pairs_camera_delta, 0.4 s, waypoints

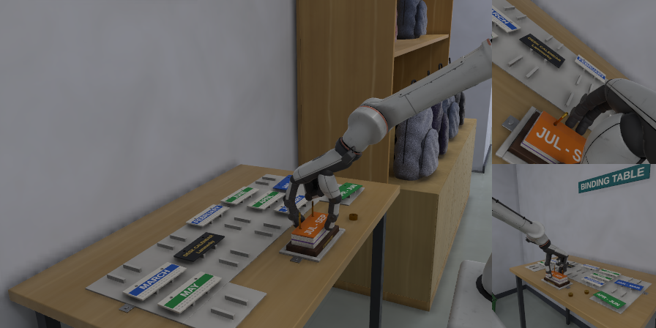R 168 141 1156, 5 95 29, -86 -11 50, 57, tips 21 26 177, 34 104 178, 9 104 178, -14 60 79, -31 59 72. Base. Camera 542, -5 -95 -30

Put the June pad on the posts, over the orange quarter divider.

position x=-7 y=-53 z=-9 grip=+7 thumb thumb_x=+0 thumb_y=-2 thumb_z=+0 index index_x=+0 index_y=+4 index_z=+0 middle middle_x=+0 middle_y=+4 middle_z=+0 ring ring_x=+0 ring_y=-3 ring_z=+7 little little_x=+1 little_y=-2 little_z=+5 | base forward=+0 left=+0 turn_left=+0.0
